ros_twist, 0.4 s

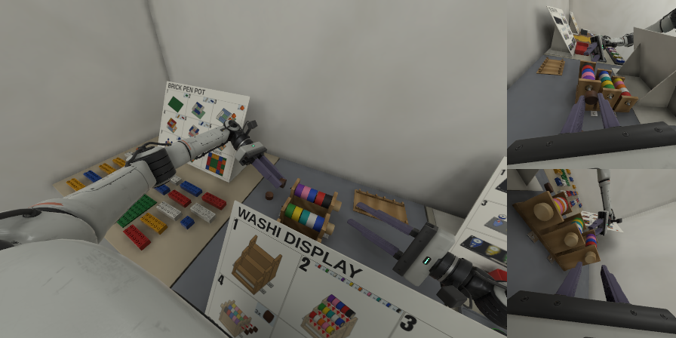R 538 -63 115, 41 91 -12, 44 -8 89, 46. L 549 180 116, -16 -88 -44, -95 2 31, 31. Base. Camera 144 43 514, 67 39 -63, 51 -86 0

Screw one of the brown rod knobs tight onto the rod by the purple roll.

right_twist: {linear: {x: 0.026, y: 0.100, z: -0.014}, angular: {x: -0.08, y: -0.50, z: 0.20}}
right_gripper: {position: 0.046}
left_twist: {linear: {x: 0.001, y: 0.000, z: -0.007}, angular: {x: 0.00, y: 0.00, z: 0.00}}
left_gripper: {position: 0.023}
cmd_vel: {linear: {x: 0.000, y: 0.000}, angular: {z: 0.000}}
